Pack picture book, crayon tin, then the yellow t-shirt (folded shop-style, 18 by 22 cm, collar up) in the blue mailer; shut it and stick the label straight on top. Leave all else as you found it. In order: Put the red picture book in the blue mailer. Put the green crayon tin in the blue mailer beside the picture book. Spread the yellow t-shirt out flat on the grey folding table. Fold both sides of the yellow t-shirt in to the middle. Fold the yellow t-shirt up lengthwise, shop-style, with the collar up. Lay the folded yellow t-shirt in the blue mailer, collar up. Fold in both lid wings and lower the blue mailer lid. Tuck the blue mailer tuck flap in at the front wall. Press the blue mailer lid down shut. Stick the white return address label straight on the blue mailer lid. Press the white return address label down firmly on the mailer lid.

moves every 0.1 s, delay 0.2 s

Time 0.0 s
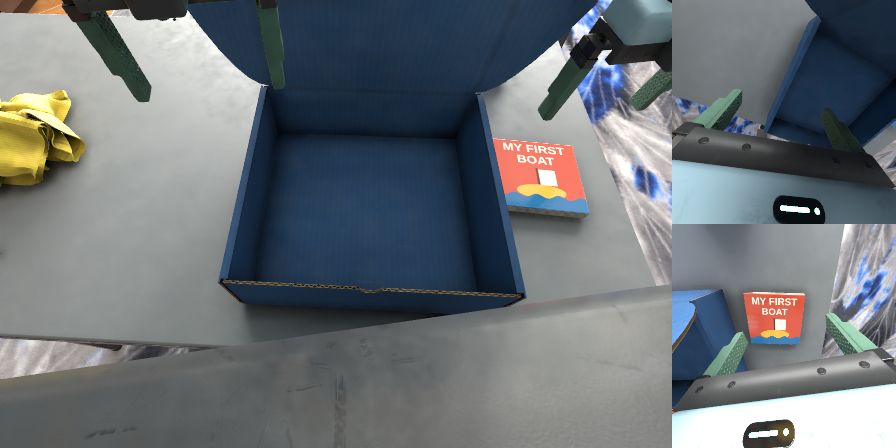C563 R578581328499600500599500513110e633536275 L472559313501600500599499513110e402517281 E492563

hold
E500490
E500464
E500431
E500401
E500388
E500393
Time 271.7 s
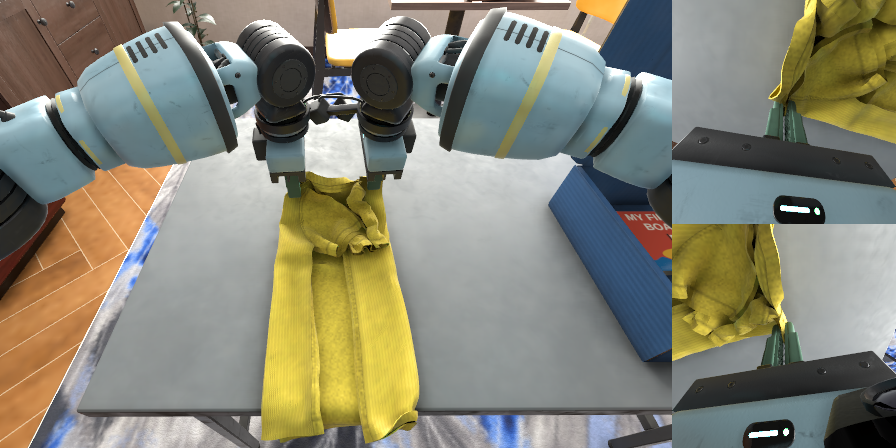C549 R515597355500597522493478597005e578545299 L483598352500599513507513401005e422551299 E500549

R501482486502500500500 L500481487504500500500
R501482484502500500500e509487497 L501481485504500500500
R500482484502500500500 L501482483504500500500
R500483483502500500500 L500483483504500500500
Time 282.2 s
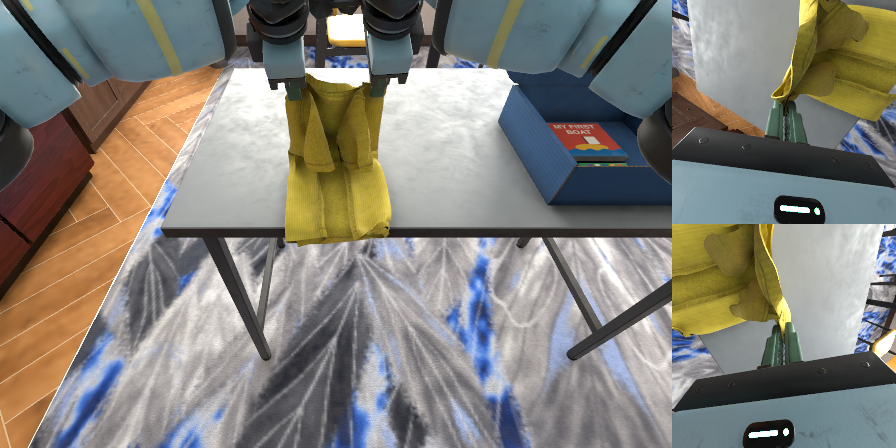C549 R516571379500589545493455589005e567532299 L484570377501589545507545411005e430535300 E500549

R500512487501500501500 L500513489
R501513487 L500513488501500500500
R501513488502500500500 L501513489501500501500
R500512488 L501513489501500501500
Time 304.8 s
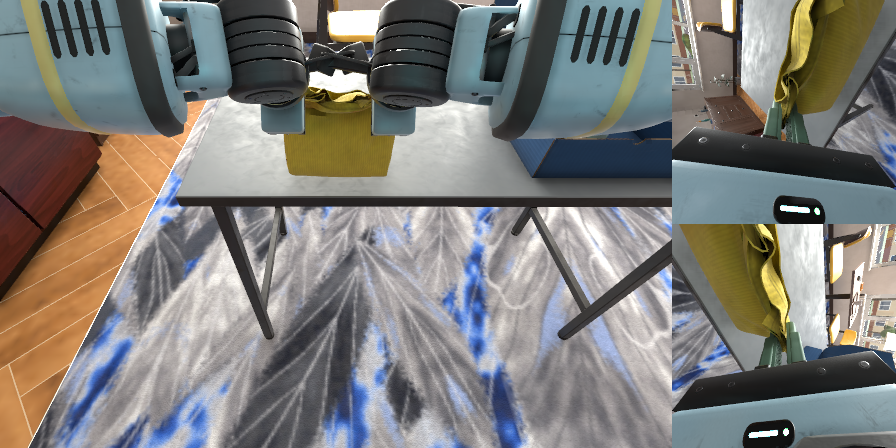C549 R517568368501563578501422563009e587530295 L485566369501563577500577437008e413529295 E500549

R500475497492499500500 L500475498492500500500
R500475495493499500500 L500476496493500500500
R500475493493500500500e495483496 L501475494494500500500
R500475491494500500500 L500475491494500500500
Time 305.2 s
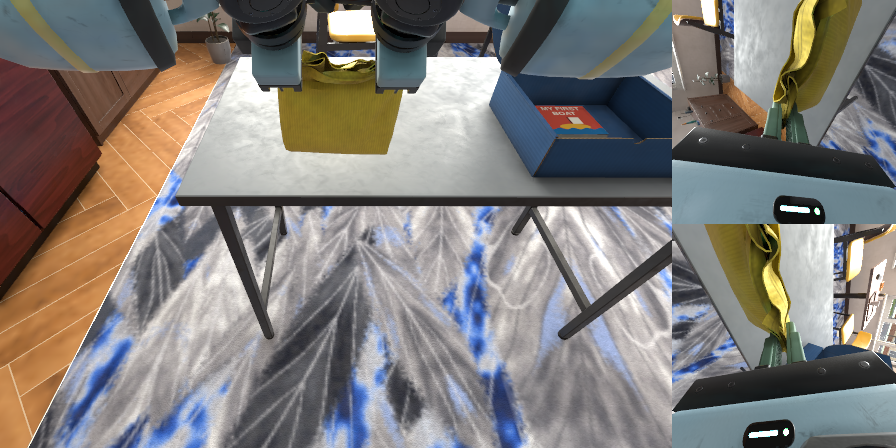C549 R517558368500571570500430571009e585524294 L485556368500572570500570428008e416522294 E500549

R500475489494500500500 L500475490494500500500
R500479489494500500500 L500478490495500500500
R500482490495500499500 L500482490496500500500
R500486493497500499500 L499486493496500500500
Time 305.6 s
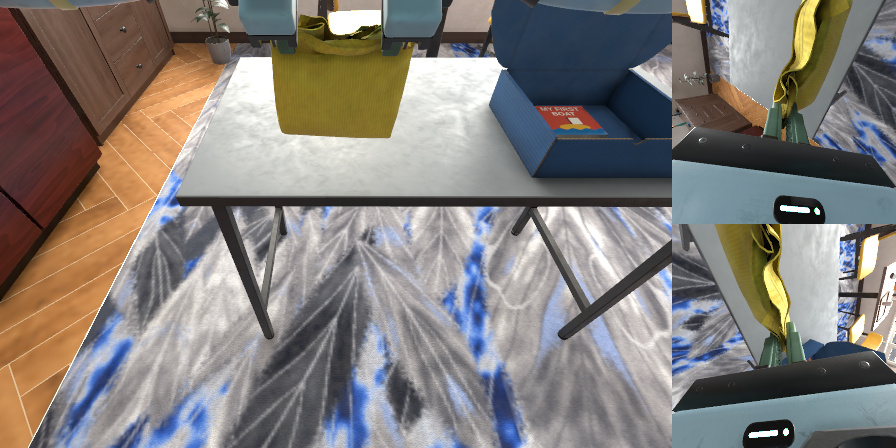C549 R517547364500577563501437577009e583518292 L485546365501578563500563422008e418517293 E500549

R500490495498500500500 L500490495
R500496497
R500498499499500500500 L500499499
hold
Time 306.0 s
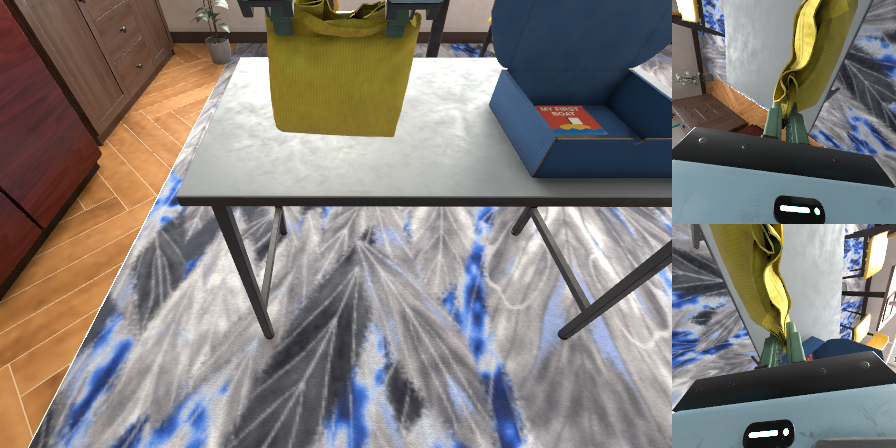C549 R516540360500581559500441581009e582514291 L485539361501581559499559419008e419514292 E500549

R500500500
hold
hold
hold
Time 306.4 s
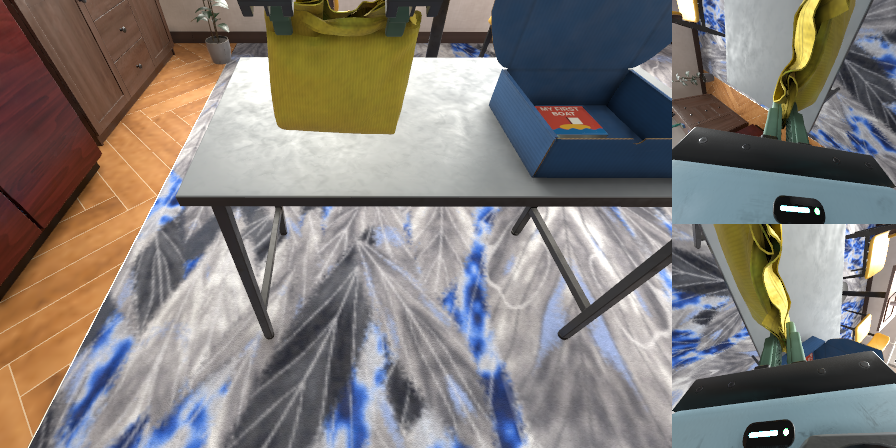C549 R516540360500581559500441581009e582514291 L485539361501581559499559419008e419513292 E500549

hold
hold
hold
hold
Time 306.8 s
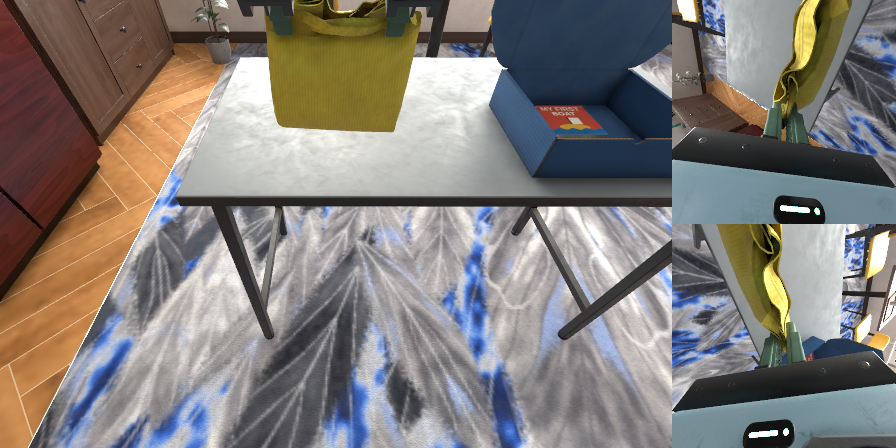C549 R517540360500581559500441581009e582514291 L485539361501581559499559419008e419513292 E500549

hold
hold
B501499500
B502497500
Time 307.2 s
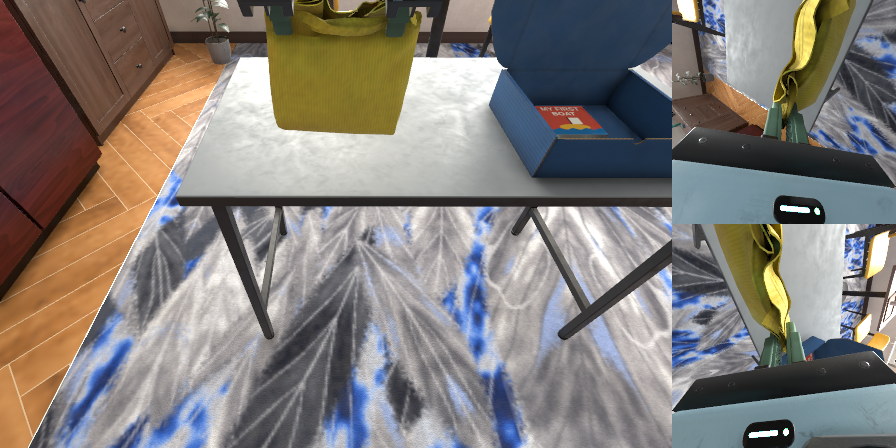C549 R517540360500581559500441581009e582514291 L485539361501581559499559419008e419513292 E500549

B503495500
B503492500
B505489500
B506487500
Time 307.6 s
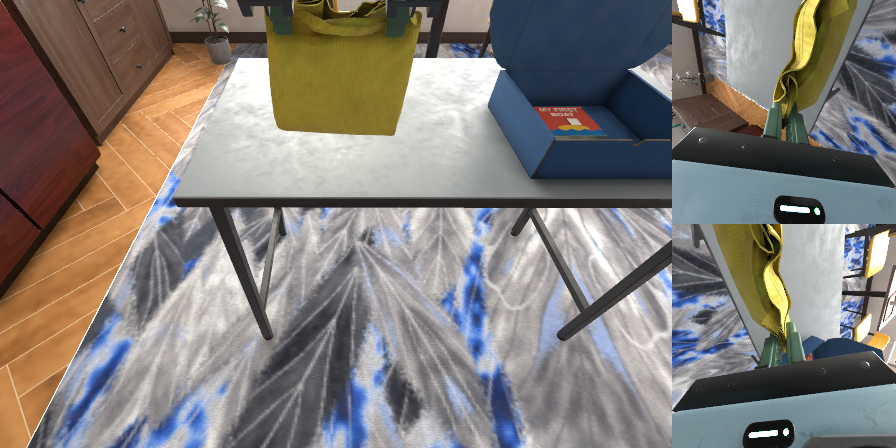C549 R517540360500581559500441581009e581514291 L485539361501581559499559419008e418513292 E500549

B507484500
B508482500
B510480500
B511478500
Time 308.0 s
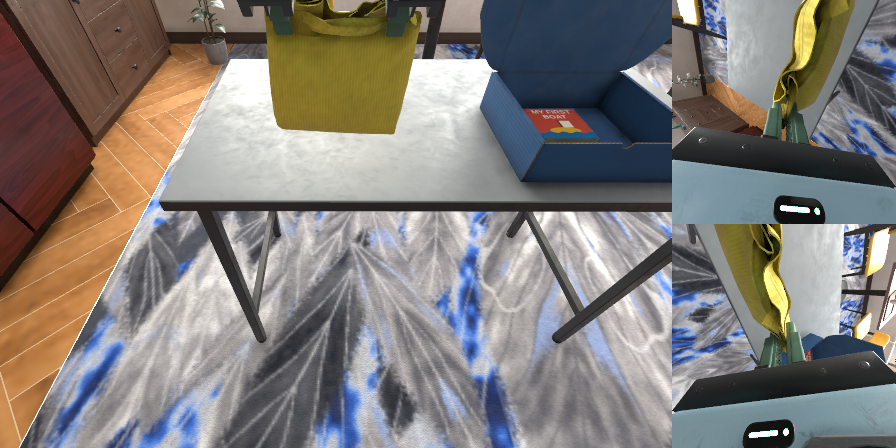C549 R517540360500581559500441581009e582514291 L485539361501581559499559419008e419513292 E500549

B512475500
B512473499
B513471499
B514470500
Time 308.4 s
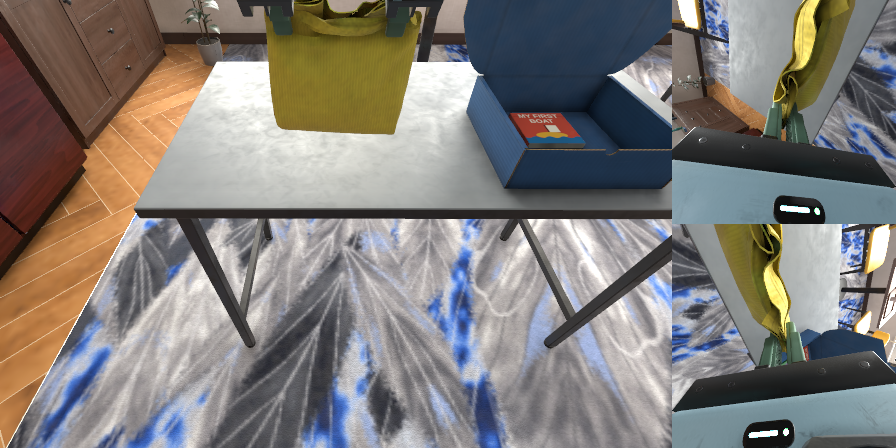C549 R517540360500581559500441581009e580514291 L485539361501581559499559419008e417513291 E500549

B515468500
B516466500
B517465500
B517464500
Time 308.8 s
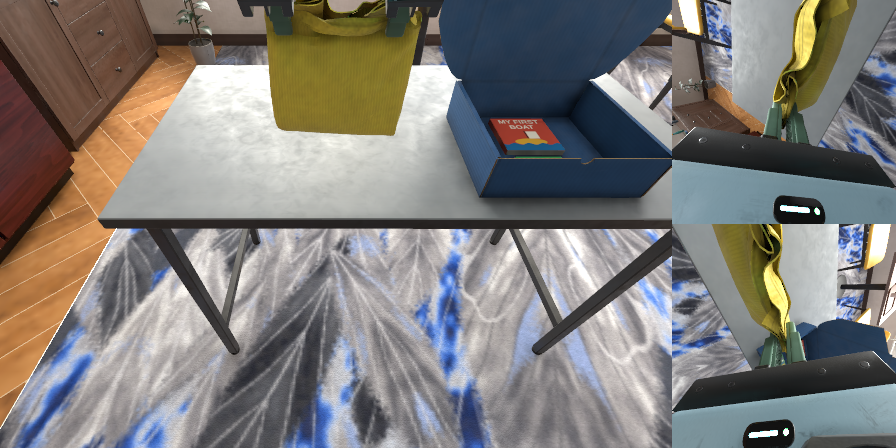C549 R517540360500581559500441581009e582514291 L485539361501581559499559419008e419513292 E500549

B517464499
B518462499
B519461500
L501500501 B519461500
